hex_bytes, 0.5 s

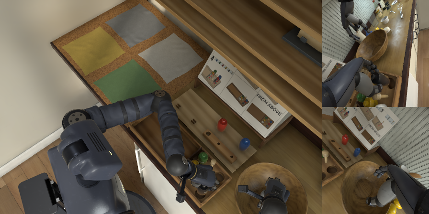R 370 1129 291, 0 100 0, 56 0 83, 69, tips 15 5 124, 24 89 125, 6 89 126, -10 40 66, -21 39 59. L 163 1194 342, 4 100 4, -100 3 9, 35, tips 15 -21 124, 24 -71 125, 6 -71 125, -11 -43 56, -22 -42 51. Base. Camera 1332, 0 87 50, 100 0 0

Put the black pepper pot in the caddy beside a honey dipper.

8008008008008008004638008008008008008008008008008008008008008008008258189A9800800800CA6800800800800800800800800800800800800800800800800800800
